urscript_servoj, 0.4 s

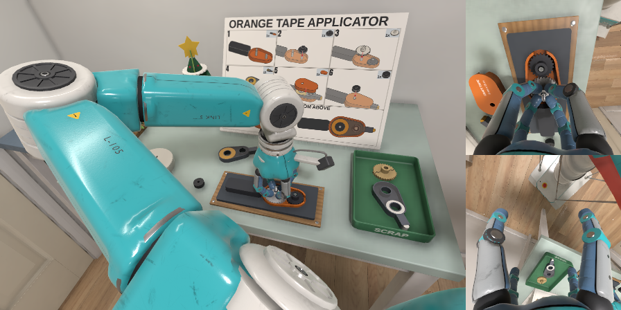R joints 108 21 -69 107 106 -90 19, 286 43 152, 0 0 -100, 0 100 0, 126, tips 0 -73 123, 72 0 123, 0 72 123, -72 0 123. L joints 39 102 -44 131 -86 75 -79, 320 417 29, 0 1 -100, -54 -84 -1, 10, tips 0 12 122, 12 0 122, 0 -11 122, -12 0 122. Torso joints 354. Camera 17 249 465, 55 49 -68, 57 -81 -12
servoj([1.8904, 0.3719, -1.1971, 1.8688, 1.8472, -1.5703, 0.3329]) # right
rq_move(0) # right
set_thumb([0.000, -0.073, 0.123]) # right
set_index([0.072, 0.000, 0.123]) # right
set_middle([0.000, 0.072, 0.123]) # right
set_ring([-0.072, 0.000, 0.123]) # right
servoj([0.6736, 1.7832, -0.7617, 2.2791, -1.5092, 1.3011, -1.3873]) # left
rq_move(235) # left
set_thumb([0.000, 0.012, 0.122]) # left
set_index([0.012, 0.000, 0.122]) # left
set_middle([0.000, -0.011, 0.122]) # left
set_ring([-0.012, 0.000, 0.122]) # left
set_torso([0.354])

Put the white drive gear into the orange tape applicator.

servoj([0.6739, 1.7819, -0.7619, 2.2800, -1.5105, 1.3015, -1.3856]) # left
rq_move(237) # left
set_thumb([0.000, 0.013, 0.122]) # left
set_index([0.013, 0.000, 0.122]) # left
set_middle([0.000, -0.013, 0.122]) # left
set_ring([-0.013, 0.000, 0.122]) # left
